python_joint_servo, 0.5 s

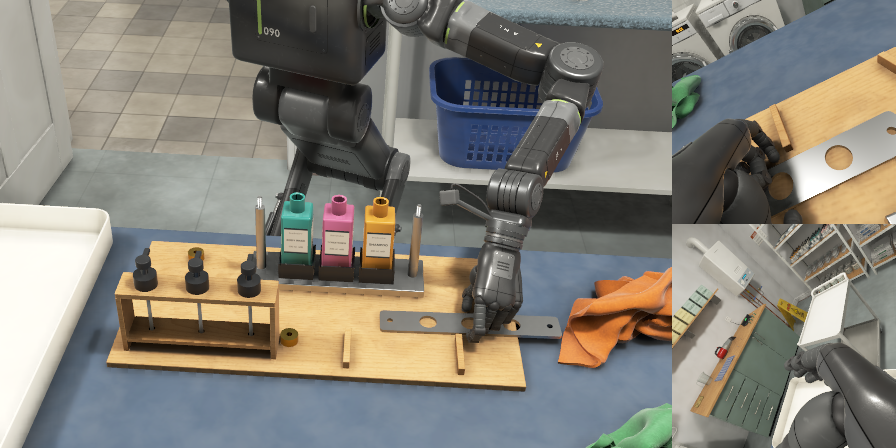R joints 118 49 -67 118 -128 94 -25, 497 -186 537, 83 53 -18, 50 -85 -17, 96, tips 15 -12 123, 21 106 124, 4 106 125, -13 107 122, -28 104 102. L joints 36 79 -47 89 71 -39 40, 490 507 12, 9 -24 -97, -93 -37 0, 34, tips 15 -13 109, 15 -80 110, 6 -44 74, -10 -40 66, -21 -39 59. Torso joints 292. Base. Camera 1506 694 933, -75 -31 -59, -40 92 3
right.servo_j([2.056, 0.859, -1.163, 2.052, -2.229, 1.633, -0.439])
right.gripper.move(0.096)
right.move_thumb(0.015, -0.012, 0.123)
right.move_index(0.021, 0.106, 0.124)
right.move_middle(0.004, 0.106, 0.125)
right.move_ring(-0.013, 0.107, 0.122)
right.move_little(-0.028, 0.104, 0.102)
left.servo_j([0.630, 1.387, -0.820, 1.555, 1.237, -0.677, 0.693])
left.gripper.move(0.034)
left.move_thumb(0.015, -0.013, 0.109)
left.move_index(0.015, -0.080, 0.110)
left.move_middle(0.006, -0.044, 0.074)
left.move_ring(-0.010, -0.040, 0.066)
left.move_little(-0.021, -0.039, 0.059)
torso.move(0.292)
base.move(0.000, 0.000, 0.000)

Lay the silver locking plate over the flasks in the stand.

left.servo_j([0.628, 1.390, -0.820, 1.558, 1.236, -0.674, 0.697])
left.gripper.move(0.023)
left.move_thumb(0.017, -0.021, 0.106)
left.move_index(0.017, -0.071, 0.108)
left.move_ring(-0.010, -0.040, 0.065)
